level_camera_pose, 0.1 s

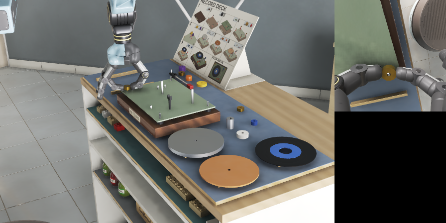R -173 720 1735, 0 100 0, -99 0 -14, 20, tips 0 -25 158, 30 95 176, 0 18 159, -30 98 175. Base. Camera 795, -2 42 91, 100 4 0
R457680684500600500401500486020t500500500i500500500m500500500r500500500 B500500500

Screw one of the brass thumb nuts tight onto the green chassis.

R457680684501600500401501517004t500508497m500490496
